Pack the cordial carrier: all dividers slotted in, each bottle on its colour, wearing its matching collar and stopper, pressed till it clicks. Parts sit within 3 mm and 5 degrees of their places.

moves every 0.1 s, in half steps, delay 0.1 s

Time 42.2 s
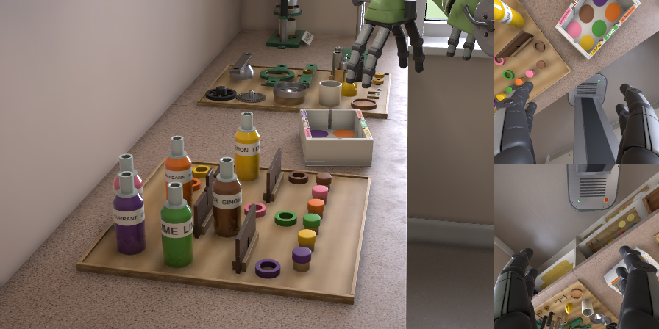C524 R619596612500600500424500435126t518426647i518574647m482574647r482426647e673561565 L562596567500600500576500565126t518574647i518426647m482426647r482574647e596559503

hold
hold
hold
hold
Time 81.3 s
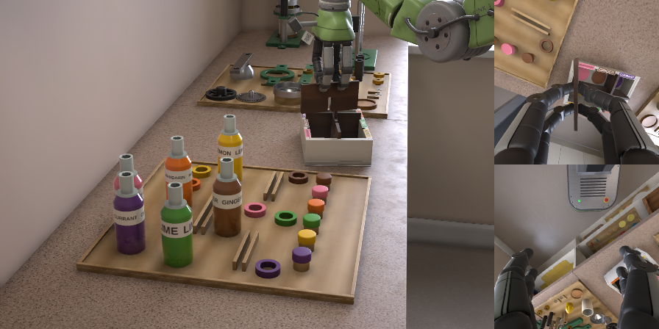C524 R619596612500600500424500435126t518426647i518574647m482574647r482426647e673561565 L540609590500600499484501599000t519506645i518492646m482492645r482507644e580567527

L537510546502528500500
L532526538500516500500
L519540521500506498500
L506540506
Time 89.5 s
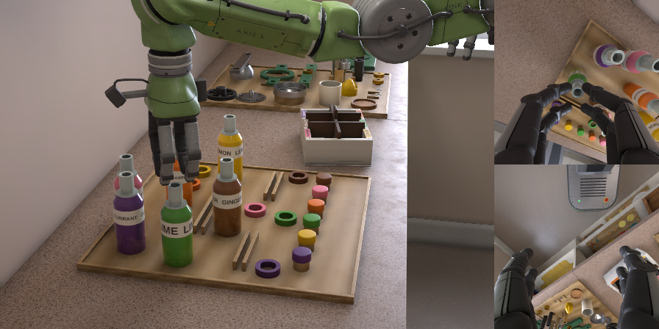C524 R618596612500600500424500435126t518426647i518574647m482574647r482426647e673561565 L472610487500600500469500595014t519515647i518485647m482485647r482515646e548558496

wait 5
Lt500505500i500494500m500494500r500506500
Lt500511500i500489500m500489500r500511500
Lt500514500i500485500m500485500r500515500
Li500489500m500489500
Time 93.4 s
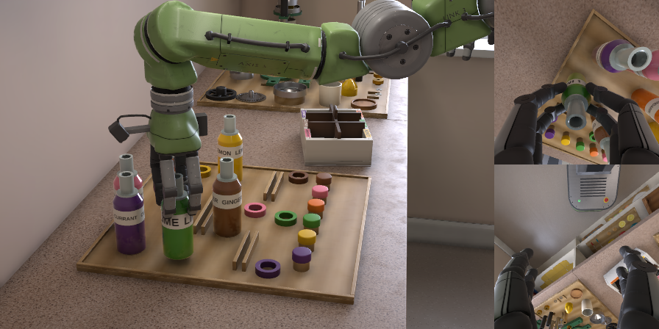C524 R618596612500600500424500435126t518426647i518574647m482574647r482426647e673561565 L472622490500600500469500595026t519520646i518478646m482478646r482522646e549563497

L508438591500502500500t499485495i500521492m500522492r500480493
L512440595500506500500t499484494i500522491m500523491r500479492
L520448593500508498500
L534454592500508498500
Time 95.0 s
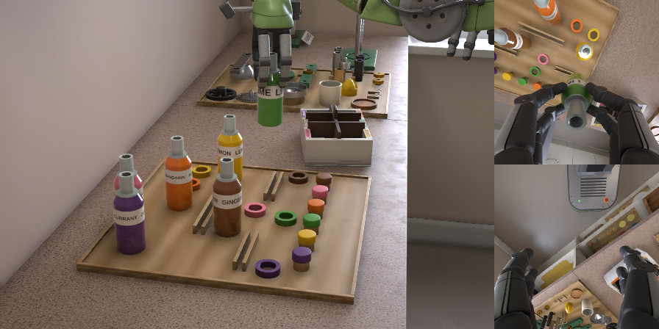C524 R619596612500600500424500435126t518426647i518574647m482574647r482426647e673561565 L511596562500600500488500599026t519520646i518478646m482478646r482521646e572557519

L581492579500508500500
L581494579502508498500
L581496581502508498500
L579498581502508500500
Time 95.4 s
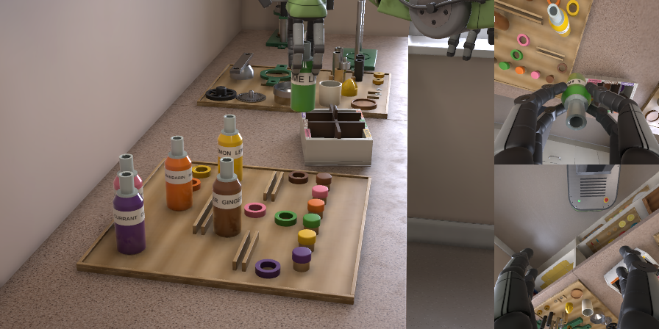C524 R619596612500600500424500435126t518426647i518574647m482574647r482426647e673561565 L527596578500600499494501600026t519520646i518478646m482478646r482521646e577557524

L577502581500506500500
L575506581500506498500
L573510579
L562520566
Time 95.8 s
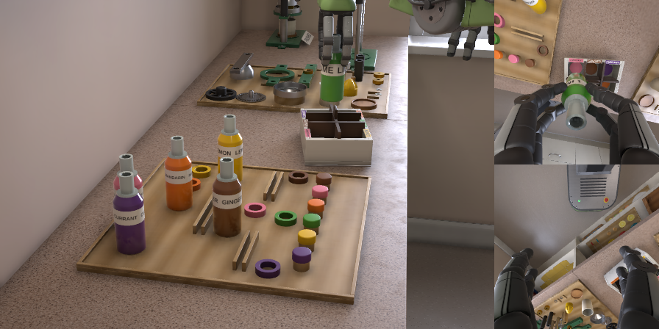C524 R619596612500600500424500435126t518426647i518574647m482574647r482426647e673561565 L541596593499600499499501600026t519520646i518478646m482478646r482521646e579557532

L543536545502502500500
L525544524
L507544508
L500532500
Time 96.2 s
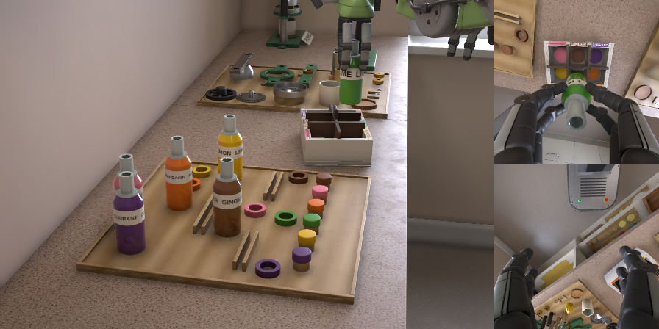C524 R619596612500600500424500435126t518426647i518574647m482574647r482426647e673561565 L552602606500600499501501600026t519520646i518478646m482478646r482521646e581561538

hold
hold
L500498496
hold
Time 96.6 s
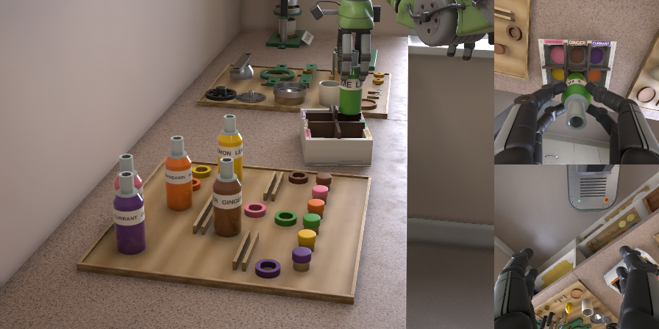C524 R619596612500600500424500435126t518426647i518574647m482574647r482426647e673561565 L552608607500600500501500600026t519520646i518478646m482478646r482521646e581564538

L500506498
L498522498502500500500e500524500
L498546498e502534494
L500566496
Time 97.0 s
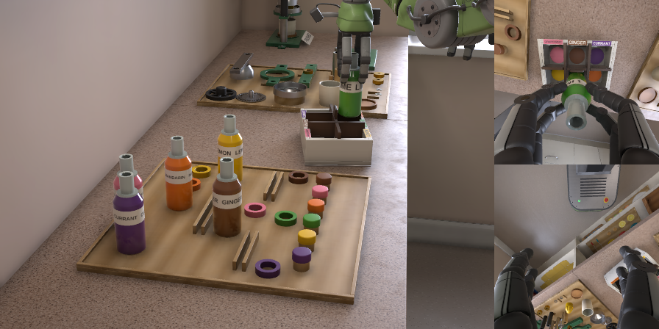C524 R619596612500600500424500435126t518426647i518574647m482574647r482426647e673561565 L552610607500600500501500600026t519520646i518478646m482478646r482521646e581566537

L500566498
L500554498
L500534498502500502500
L502520498
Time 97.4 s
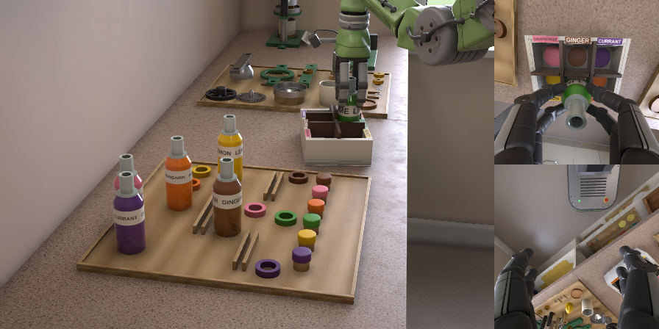C524 R619596612500600500424500435126t518426647i518574647m482574647r482426647e673561565 L552623607500600500501500600026t519520646i518478646m482478646r482521646e582572536

L502508498
L502502498
hold
hold
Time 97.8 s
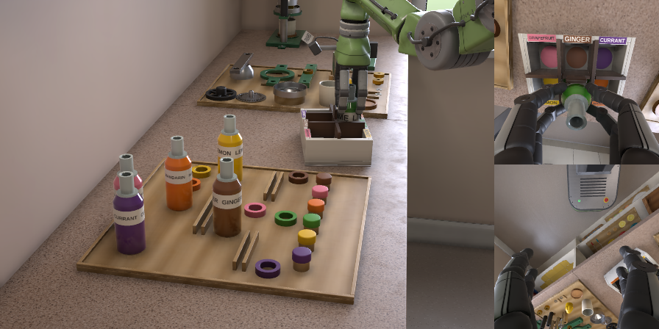C524 R619596612500600500424500435126t518426647i518574647m482574647r482426647e673561565 L552626607499600501501499600026t519520646i518478646m482478646r482521646e582573536

L500504496t500492498i500511497m500512497r500489497
Lt500499500i500501500m500500501r500499500
Lt500501500i500499500m500499500r500501500
L502500498t500501500i500499500m500499500r500501500
L502482498t500502500i500498500m500498500r500501500
L500456498t500502500i500498500m500497500r500502500
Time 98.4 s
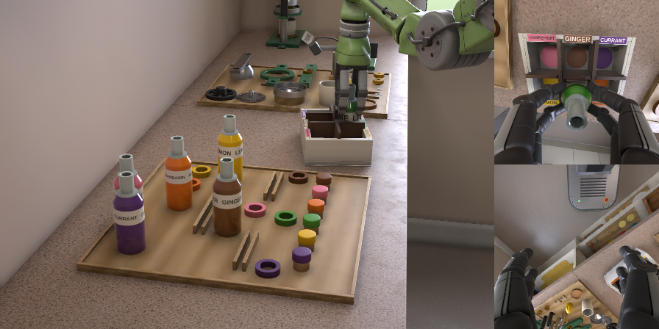C524 R619596612500600500424500435126t518426647i518574647m482574647r482426647e673561565 L552626607499600501501499600030t520522647i518476646m482476647r482524646e582573535

L500428498t499508500i500493500m500493500r500507500
L498414494i500495500m500495500r500506500
L489422477i500496500
L475442454
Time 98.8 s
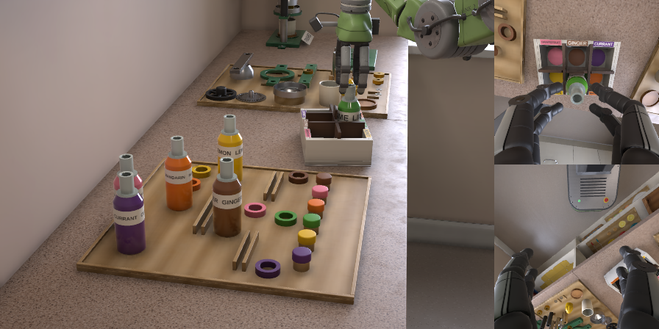C524 R619596612500600500424500435126t518426647i518574647m482574647r482426647e673561565 L552612606499600501501499600043t519530647i518470646m482470647r482530646e582569536

L454464429498498498500
L441476410498496500500
L434486400498494500500
L434488396498494500500
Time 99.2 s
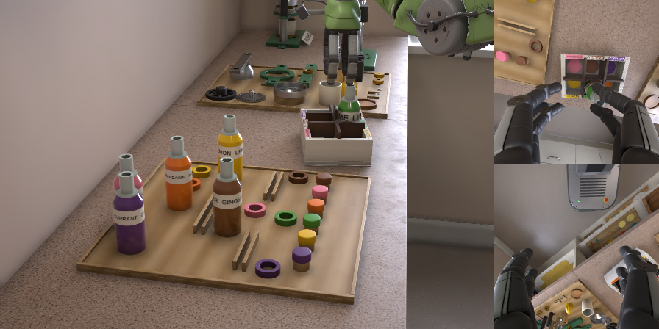C524 R619596612500600500424500435126t518426647i518574647m482574647r482426647e673561565 L544605594499600501499499600045t519531647i518470646m482470647r482530646e581565529

L434490398498494500500
L434490398498494500500
Re500502500 L434492398498492500500e500480460
L434494398498492500500
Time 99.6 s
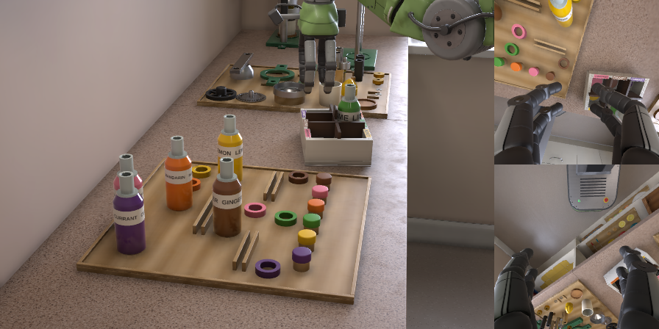C524 R619596612500600500424500435126t518426647i518574647m482574647r482426647e673561565 L529602570500600501494499600045t519531647i518470646m482470647r482530646e581564519

L434496398498492502500
L432498396498494502500
L432496398498494502500
L434498398498492500500
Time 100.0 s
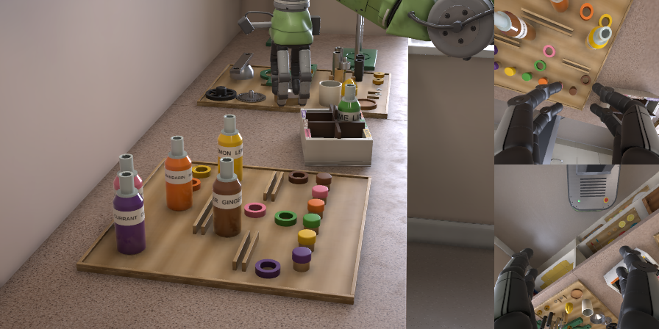C524 R619596612500600500424500435126t518426647i518574647m482574647r482426647e673561565 L515601549500600501489499599045t519531647i518470646m482470647r482530646e580561512

L434498398498492500500
L434502398498492502500
L434506398498494502500
L436510402498494502500
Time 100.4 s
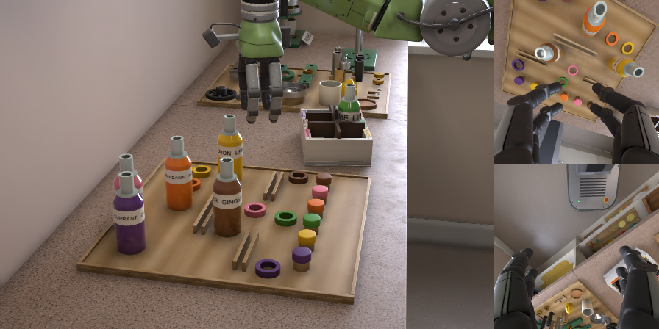C524 R619596612500600500424500435126t518426647i518574647m482574647r482426647e673561565 L502602529500600500484500599045t519531647i518470646m482470647r482530646e574559509

L443514414
L454524431
L474534458
L491538481
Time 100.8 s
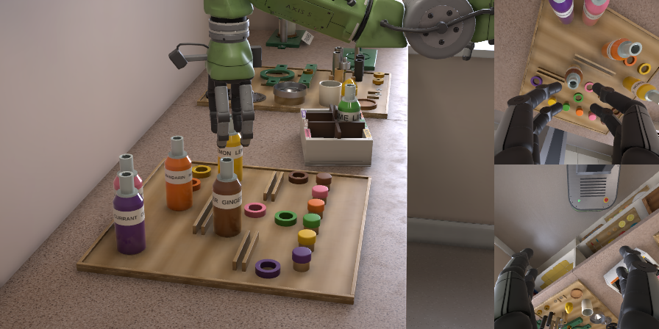C524 R618596612500600500424500435126t518426647i518574647m482574647r482426647e673561565 L491606512500600500482500598045t519531647i518470646m482470647r482530646e567559505

L500526496
hold
hold
hold
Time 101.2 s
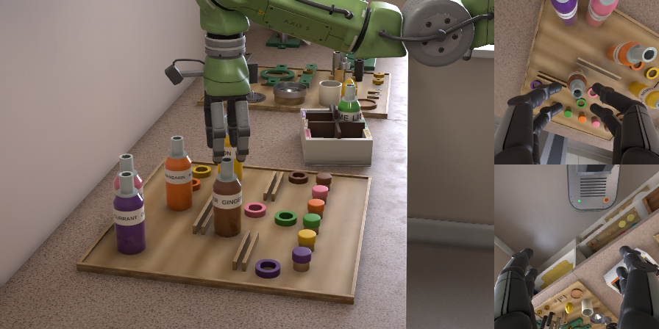C524 R618596612500600500424500435126t518426647i518574647m482574647r482426647e673561565 L490610511500600500482500598045t519531647i518470646m482470647r482530646e566561505

L502516500
L502538500
L502560500
L502570500
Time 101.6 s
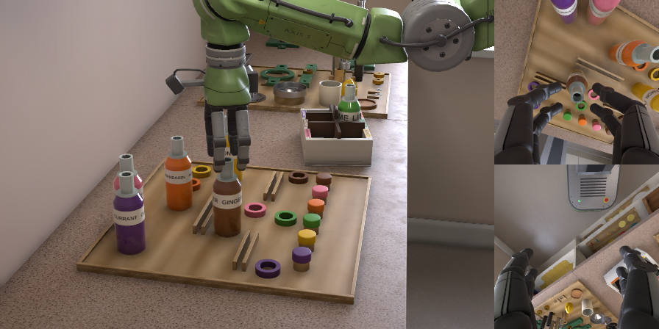C524 R618596612500600500424500435126t518426647i518574647m482574647r482426647e673561565 L490616511500600500482500598045t519531647i518470646m482470647r482530646e566563505

L502560500
L502538500
L502516498
hold
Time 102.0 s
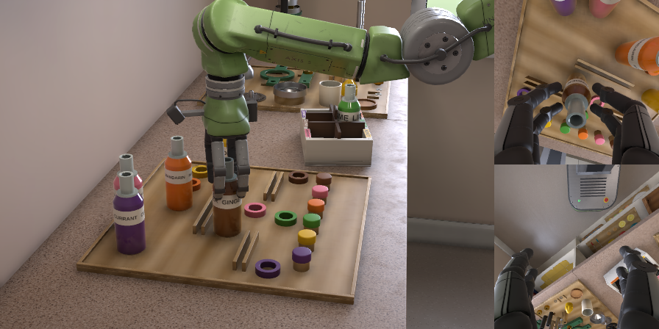C524 R618596612500600500424500435126t518426647i518574647m482574647r482426647e673561565 L490627511500600500482500598045t519531647i518470646m482470647r482530646e567568505

hold
hold
Lt500497500i500502500m500503500r500498500
Lt500494500i500505500m500505500r500495500
L504498500m500505500
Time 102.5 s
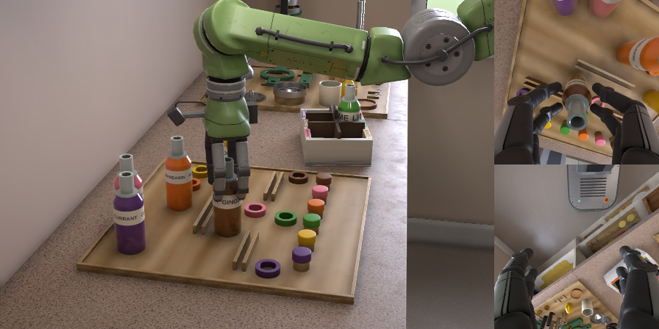C524 R618596612500600500424500435126t518426647i518574647m482574647r482426647e673561565 L490627511500600500482500598044t519530647i518470646m482470647r482530646e567568505

Lt500494500i500505500m500505500r500495500
Lt500494500i500504500m500505500r500495500
L502498500t500497500i500504500m500505500r500495500
Lt500500499i500501500m500501500r500495500
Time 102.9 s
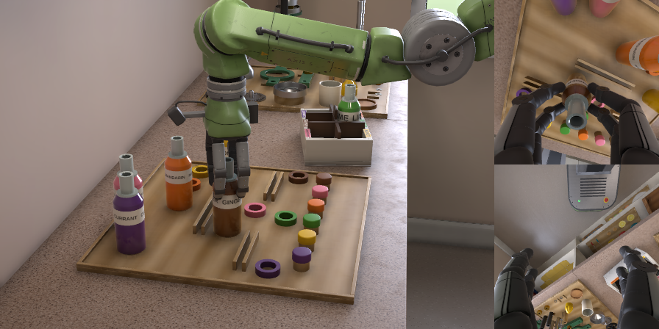C524 R618596612500600500424500435126t518426647i518574647m482574647r482426647e673561565 L491627511500600500482500598032t519523647i518475646m482476647r482524646e568568505

Lt500494498i500505499m500506498r500495499
Lt500488496i500514496m500515495r500487496
Lt500482494i500523492m500524491r500479492
L502496500i500523491m500524491r500478491
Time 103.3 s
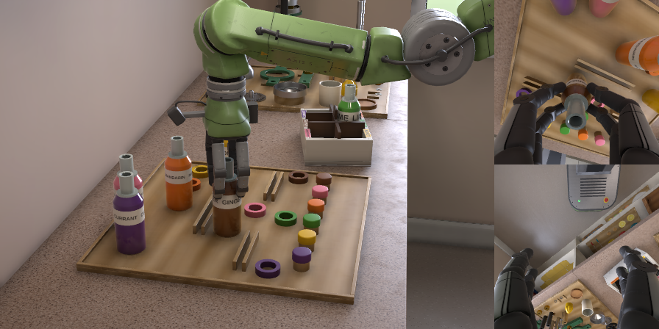C524 R618596612500600500424500435126t518426647i518574647m482574647r482426647e673561565 L490627511500600500482500598028t519521646i518477646m482478646r482522646e567568505

L504480502
L509462513
L520452537
L534452566
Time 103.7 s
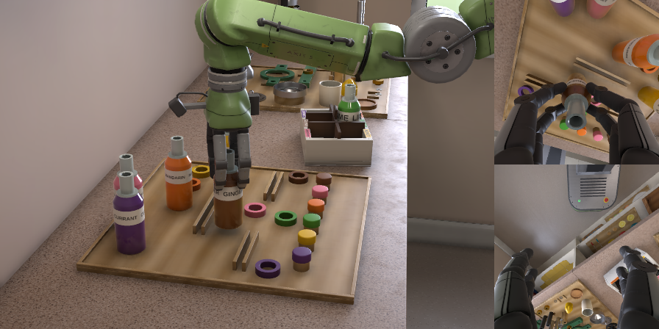C524 R618596612500600500424500435126t518426647i518574647m482574647r482426647e673561565 L491623513500600500482500598027t519521646i518478646m482478646r482521646e568567505

L543456587500504500500
L548458595500506500500
L550462599500506498500
L550464599502506498500
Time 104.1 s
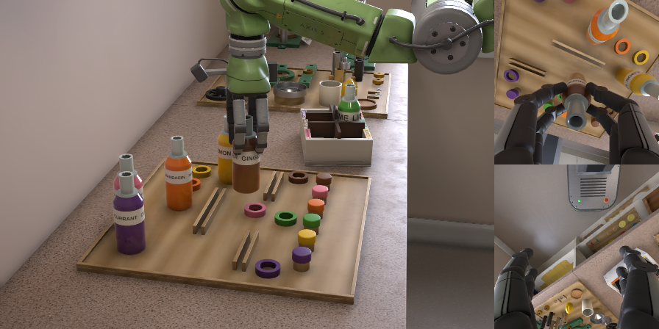C524 R619596612500600500424500435126t518426647i518574647m482574647r482426647e673561565 L500614531499600499484501599027t519521646i518478646m482478646r482521646e572565509

L552468599502508498500
L554470599502508500500
L554472601500506500500
L554472601502506500500
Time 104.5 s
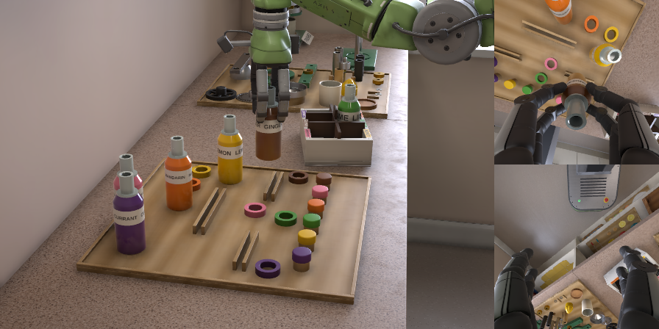C524 R618596612500600500424500435126t518426647i518574647m482574647r482426647e673561565 L510608552499600499490501599027t519521646i518478646m482478646r482521646e575563514

L552472599502508498500
L554472599502508498500
L554472599502508500500
L554474599502508500500
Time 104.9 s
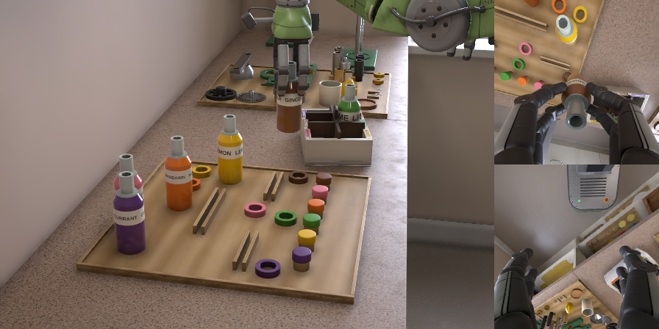C524 R618596612500600500424500435126t518426647i518574647m482574647r482426647e673561565 L520603573500600499494501600027t519521646i518478646m482478646r482521646e575561521

L554476599500506498500
L554478599502506498500
L552486595502506500500
L551494587
